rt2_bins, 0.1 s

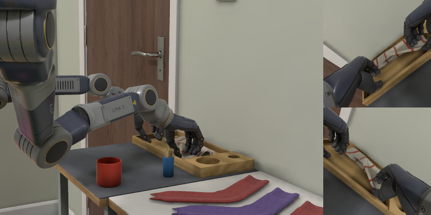R 665 -7 28, 27 3 -96, 96 -8 27, 20, tips 15 30 124, 21 64 125, 4 64 125, -13 63 122, -28 65 109. L 699 159 28, 24 -16 -96, -90 34 -28, 19, tips 14 -30 124, 21 -64 126, 4 -64 125, -13 -64 122, -28 -66 109. Base. Camera -304 -987 413, 66 73 -19, 74 -67 1

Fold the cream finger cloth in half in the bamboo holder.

0 128 128 128 128 128 128 201 128 128 128 128 128 128 128 128 128 128 128 128 128 128 128 128 128 128 128 128 128 199 129 129 128 128 128 128 128 128 128 128 128 128 128 128 128 128 128 128
